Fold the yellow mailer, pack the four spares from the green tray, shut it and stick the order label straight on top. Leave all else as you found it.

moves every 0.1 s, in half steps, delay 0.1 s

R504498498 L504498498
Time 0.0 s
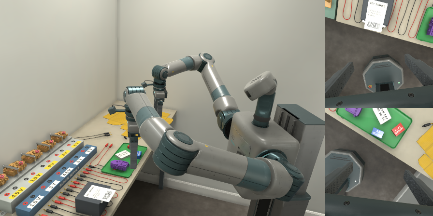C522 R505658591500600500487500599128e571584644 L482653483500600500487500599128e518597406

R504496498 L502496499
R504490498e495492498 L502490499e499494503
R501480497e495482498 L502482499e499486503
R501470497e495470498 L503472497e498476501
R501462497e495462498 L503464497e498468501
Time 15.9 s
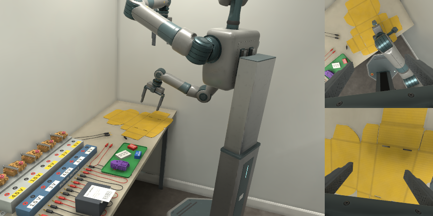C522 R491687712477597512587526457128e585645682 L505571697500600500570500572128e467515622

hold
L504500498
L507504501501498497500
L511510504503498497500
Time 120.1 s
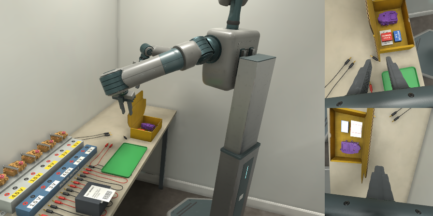C522 R468644680480598506407479529000e555588718 L460670628514591539595498470037e457587520

R477516423 L506546524498500494463
R477516421 L506526513
R484518422
R493524423
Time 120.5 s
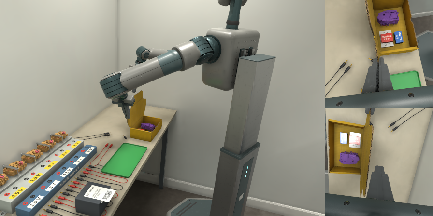C522 R463648667480598506406479529000e549590708 L460676631516591538595495470002e457590524

R511524434500500504500
R532516453501500508500
R551512471504500514500
R559514481505500517500
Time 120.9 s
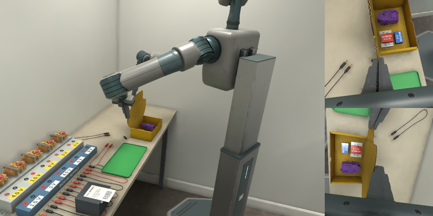C522 R467651658476597507408475529000e549594706 L460676631516591538595496470002e457590524

R558526483506500519500
R552540484506500519500
R541552489506500519500
R534562492506500519500
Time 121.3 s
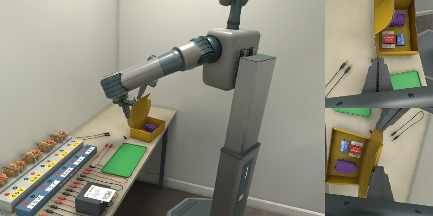C522 R475655655464593511412463528000e556601710 L461676631516591538595496470002e457591525

R519568498506500519500
R505570502509500520500
R498558505507500517500
hold
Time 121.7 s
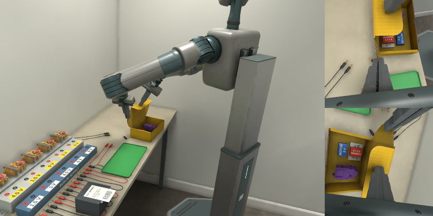C522 R477666655453587514417451526000e562609711 L460676631516591538595496470002e457591525

R504506500500500500500
R511476500498500490500
R509456500495500483500e474460505
R502442504493500479500
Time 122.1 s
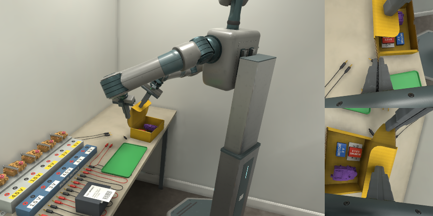C522 R477664654456589514415454526000e561608711 L460676631516591538595496470002e457591525

R496438517488498477513
R499434538480498480500
R509444566472496481491
R516464593471496484500
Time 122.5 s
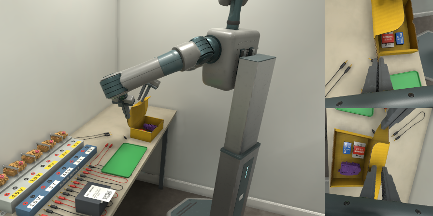C522 R477654660467594504410468529000e560600716 L460676631516591538595495470002e457591525

R521482613469496485518
R521492619471496484500
R521496619469496485522
R523496619472496486500
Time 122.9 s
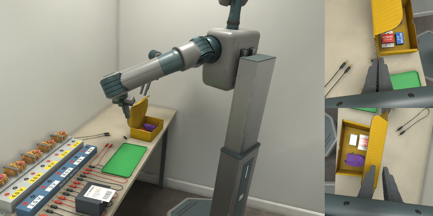C522 R480652679477596487407482531024e570597727 L460676631516591538595495470002e457591525

R521508615472496486506
R519528609472496486500
R517554599469496485506
R515574594471496484500
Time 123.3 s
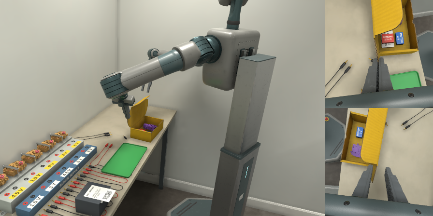C522 R483656698486594470405496531036e576597732 L460676631516591538595495470002e457590524

R511566571477498488500
R509542540486498493500
hold
R503502503500500500500
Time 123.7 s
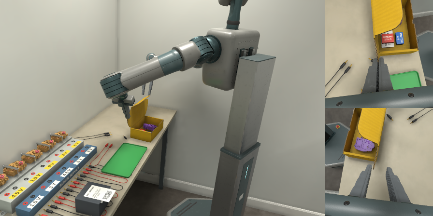C522 R484665708492591459404505529036e574599729 L460676631516591538595495470002e457590524

hold
hold
hold
hold
R507524486500504500500
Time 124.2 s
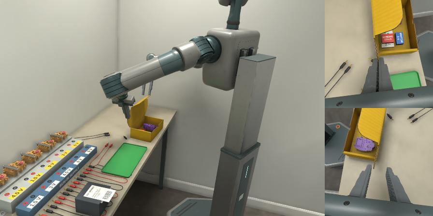C522 R484665708492591459405505529036e574599729 L460676631516591538595495470002e457590524

R510550474500506500500
R515566465499508498500
R513556470499508498500
R508536479
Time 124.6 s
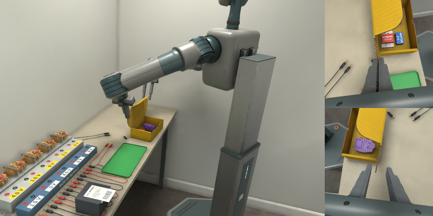C522 R485674703492591459406506533036e576605727 L460676631516591538595495470002e457590524

hold
hold
R504500500500500500464
hold
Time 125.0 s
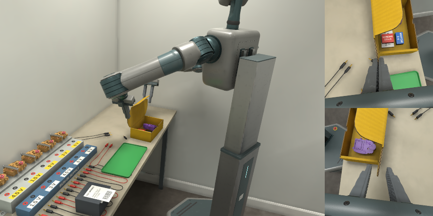C522 R486676702491591460406506534035e577606727 L460676631516591538595495470002e457590524

hold
hold
hold
R504498498500500500500
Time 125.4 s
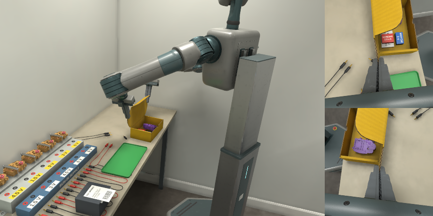C522 R486676702491591460406506534002e577606727 L460676631516591538595495470002e457590524

hold
hold
hold
R509496496501516502500 L513502499500484504500
R517496493503530503500 L519502498501470506500
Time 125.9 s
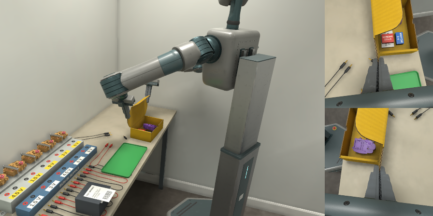C522 R486676702490591460406505535002e578606727 L460676631516591538595495471002e457590524

R523496488504544505500 L527500497501458508500
R525496487502546506500e565520524 L528500499501454506500
R522496486502548506500e560520518 L528500499501454506500
R520496485502548504500 L525500502500454504500
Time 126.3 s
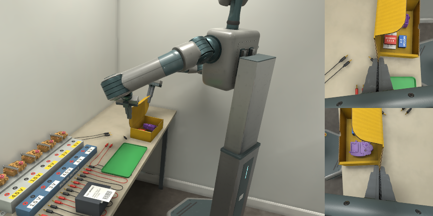C522 R489676701478591466417501556002e590610732 L464676631503591541600499494002e459592521

R517496484502548504500 L525500502500452504500
R516498482499548503500 L523500503499452503500
R516498482499546503500 L524500505499452503500
R516498482499546503500 L524500505499454503500
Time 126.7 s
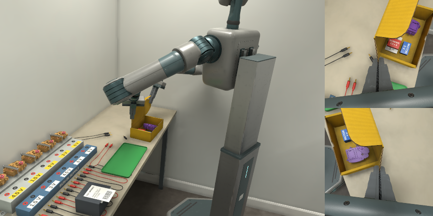C522 R492676698468591475437499577002e598615732 L467676631490591541598501522002e462598521

R514498481500546504500 L525500507501454502500
R511498480500548504500 L523500508502454504500
R511500480498548505500 L521500508502454504500
R510500478498546505500 L521502508502454506500
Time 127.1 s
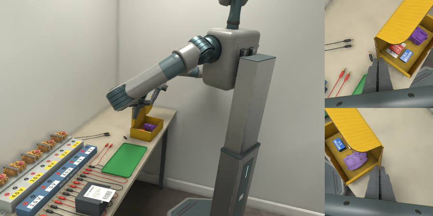C522 R494676695460591486461497592002e603621730 L471676632478590537588502548002e465607526

R510500478499546507500 L522502510502454506500
R510500478499546507500 L522502510504454505500e526564550
R510502478497546508500 L522502510505454507500e529566553
R508502479498546510500 L522504510506456508500e535566555
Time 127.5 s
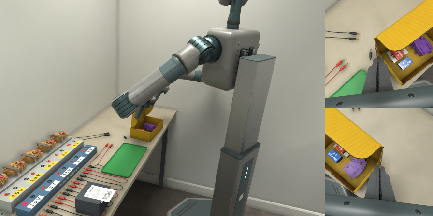C522 R496676692454589498488497599002e605628724 L474676633466589532571502570002e470618533

R510504478498544512500 L522506510507456510500e543570553
R509504476498544516500 L524508509510456513500e548570551
R511508476499542518500 L524510509512458517500
R514510477499540522500 L525512507513460520500
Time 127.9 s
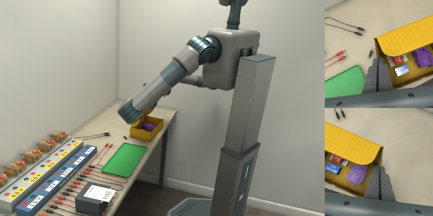C522 R497677688448585511516497599002e608637715 L477678635453585525551502586002e477630541

R516514478499536529500 L527516506515464524500
R519516479501530532500 L527520501519470529500
R521522482506522539500 L527526497520478535500
R523526483509514542500 L527528493519486540500
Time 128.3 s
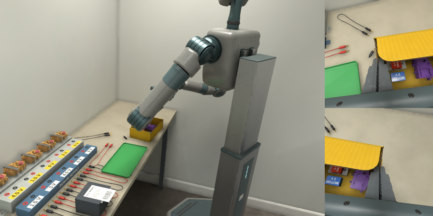C522 R499680685438575524537500593002e618647704 L481680637438575522532499595002e488640546

R525530487512506543500e597532453 L526532491516494543500
R524532490515502544500e598526455 L525534491516496543500
R523534492515500546500e591524449 L520538491515498546500e570534485
R521536493515500546500 L518538492515498546500e571536489
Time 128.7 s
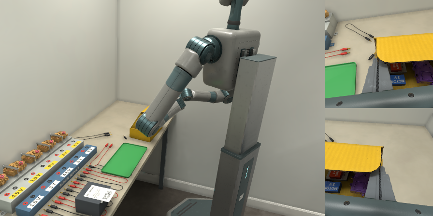C522 R503685683423555532540504591002e634652695 L485686636421555526529496596002e498646544

R518536492516498543500 L518538490515498544500e563532494
R518536492516498541500 L516538491513498540500
R514530492511498530500 L510528493511498530500
L505516496
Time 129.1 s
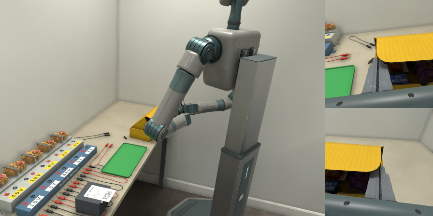C522 R505692683412530536539505592002e645656683 L488692635410531530530495595002e508651544

hold
hold
hold
R501500497500498500516
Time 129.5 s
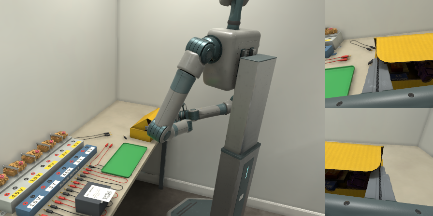C522 R506693682410526536539505592002e646656681 L489693635408526531530495595002e509651544

hold
hold
hold
R504498498
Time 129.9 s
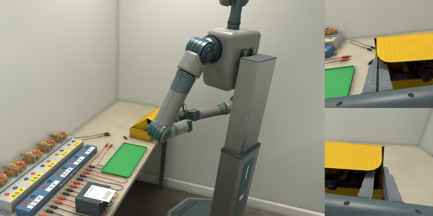C522 R506693682410525536538505592018e646656681 L488693634408526530530495595002e509651545

R532490488500502500500
R568478475
R589466494502506495500e578482508
R588452527504508489504e572472534
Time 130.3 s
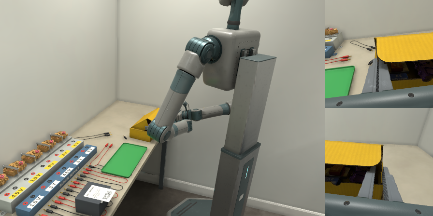C522 R515691680411526537539505592018e654655680 L488693634408526530530495595002e509651545

R568434542506512480500e541476543
R551418526509516470507e507490527
R530406500511516460500e468506507
R515406480511510456508e437516495
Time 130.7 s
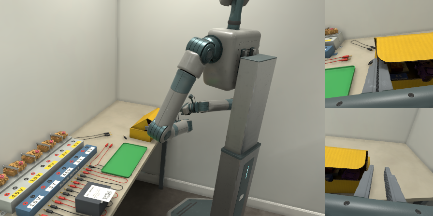C522 R525678685419537545547494588026e657653686 L488693634408526530530495595002e509651545

R493424464510496458500e416516502 L501500497
R470446450506480463508e406510515
R450468441501468467500e398502527
R439480439498464470509e397496534
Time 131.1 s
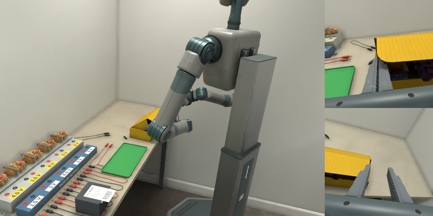C522 R521667678426553541537480591042e643654688 L488693634408526530530495595002e509651545

R436488438497460473500e394490537
R435488436497460473508e391484536
R435488436497460473500e389478535
R436488438497460473508e385474532
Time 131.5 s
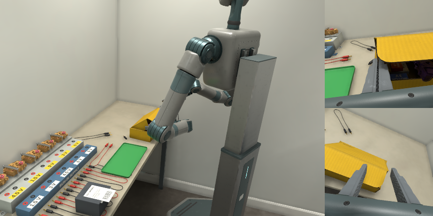C522 R510666667429566524512477597059e625652693 L488693634408526530530495595002e509651545

R436490438497458473500
R438490437495458474505
R445492443496460471500
R455496452496460471504
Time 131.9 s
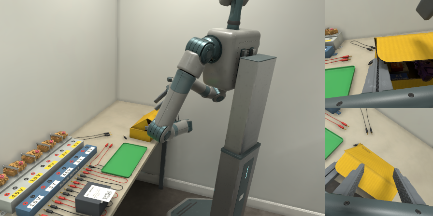C522 R499665657436577506484479597072e605647697 L488693634408526530530495595002e509651545

R466502462498462470500
R479510472500462470500
R489514479500462470500
R495518485503462471504
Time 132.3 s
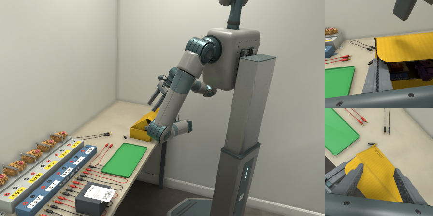C522 R494666651452587493460485590076e591640700 L488693634408526530530495595002e509651544

R500520489503462471500
R502520490503462471500
R504522494502464469500
R504522494504464468500
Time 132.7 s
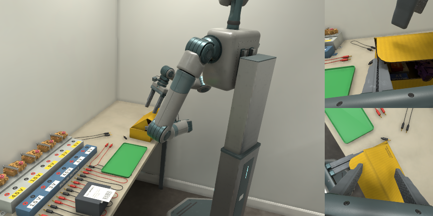C522 R494670650470594486438492578080e582633703 L488693634408526530530495595002e509651544

R507524495504464468500
R507524495504462470504
R507524497504462470500
R507522497504464470500
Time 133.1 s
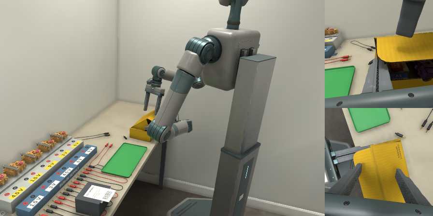C522 R494675649492598484422504563084e571627701 L488693634408526530530495595002e509651544

R507524497504464470500
R508524494504464470500
R507524495504464470500
R509522496503464471503e434448470
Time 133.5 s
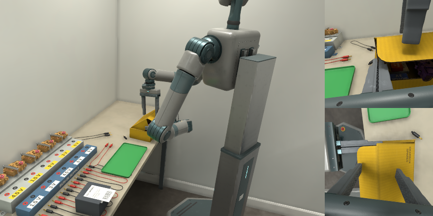C522 R495679648513598487412518545084e561621696 L488693634408526530530495595002e509651544

R506516499501474478500e448452481
R504508500502486488500
hold
hold
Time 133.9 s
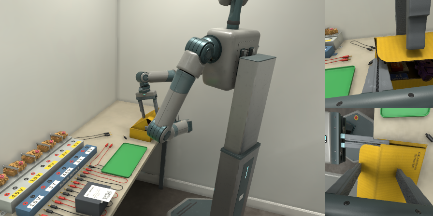C522 R496681648525596490410526535087e555615694 L488693634408526530530495595002e509651544

hold
R503498501
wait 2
L502500499500500500516
hold
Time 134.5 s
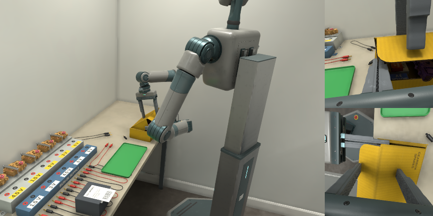C522 R496681648524597490410526535087e555615694 L488693634408526530530495595003e509651544

hold
hold
L510494498
L528488494500502500500e523506483
L550482485e548512466
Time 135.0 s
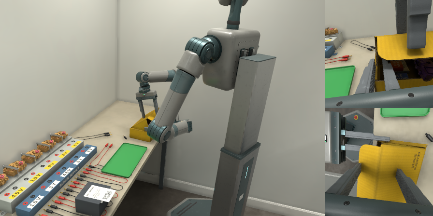C522 R496681648524597490410526535087e555615694 L489693634408526530530495595018e510651544

L569478474e573514453
L564478461500502500500e561508450
L529484446
L489494444503504497496
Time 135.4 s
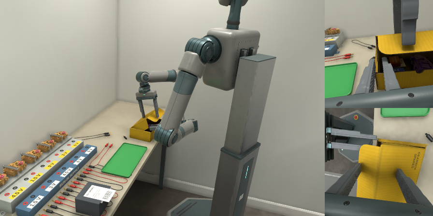C522 R496681648524597490410526535087e555615694 L499690629409527531531495595018e520653535

R502500499501500502500 L463502466506510484500
R502502499 L457504490510518474486
R504504498502500504500 L456504510512524467500
R506504499 L457504516513526464513
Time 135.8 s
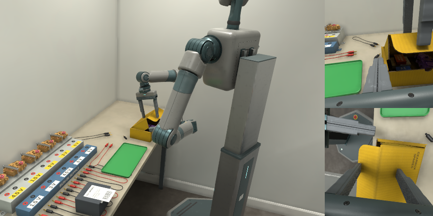C522 R496681648523597491410525535087e555615694 L493691624414534539537488592000e510645525

R508504499502500504500 L458504518512526462500e401426458
R508504499 L458504518514526461487e400420461
R506504499502500504500 L457504516514526461500e403414463
R506504499 L459508520513526464500
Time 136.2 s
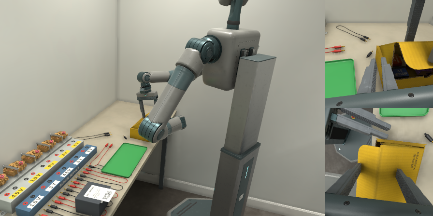C522 R496682648521597492409523535087e556616695 L485692627430547554546472584000e494633518

R506504499502500504500 L461516530512524467500
R508506499 L469528533509520474500
R508506499499500503500 L480538530506512484500
R506504499499500503500 L493536518
